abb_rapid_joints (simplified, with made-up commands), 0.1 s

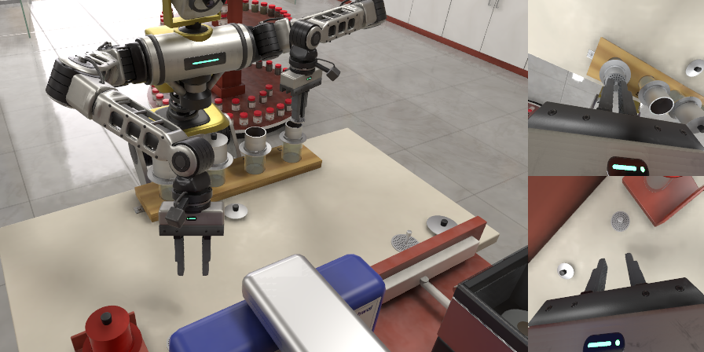R joints 111 30 -123 68 -81 68 -118, 615 -262 106, 27 -15 -95, -47 -89 1, 33. L joints 125 54 -103 133 -65 88 -89, 298 177 169, 0 0 -100, 26 -96 0, 10. Torso joints 321. Base. Camera 1175 -475 737, -69 44 -58, 51 86 4
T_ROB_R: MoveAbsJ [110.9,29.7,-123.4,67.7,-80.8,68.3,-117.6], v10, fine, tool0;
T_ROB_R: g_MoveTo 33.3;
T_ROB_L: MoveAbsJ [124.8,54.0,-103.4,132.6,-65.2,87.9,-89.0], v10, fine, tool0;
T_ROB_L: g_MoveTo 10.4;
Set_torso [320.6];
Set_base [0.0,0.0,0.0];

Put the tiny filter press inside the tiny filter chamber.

T_ROB_R: MoveAbsJ [104.9,27.4,-122.8,55.7,-81.2,65.1,-124.2], v500, fine, tool0;
T_ROB_L: MoveAbsJ [124.5,54.2,-103.2,134.7,-65.3,87.2,-87.3], v100, fine, tool0;
T_ROB_L: g_MoveTo 0.3;
